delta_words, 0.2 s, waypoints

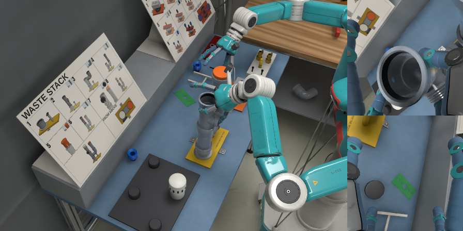R 155 949 1074, -52 70 -49, -68 1 73, 126, tips 0 -73 123, 73 0 123, 0 72 123, -73 0 123. L 103 868 809, -61 70 37, 53 1 85, 46, tips 0 32 121, 76 0 122, 0 -27 122, -76 0 122. Base. Camera 1149, 0 75 66, 100 0 0

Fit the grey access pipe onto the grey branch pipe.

R right 0 tipaway 9 ccw 10 tipleft 4 close 6t500506500i493500500m500493500r506500500 L right 2 up 7 cw 1 tipleft 1 open 1t500502500i499500500m500499500r500500500 B500500500
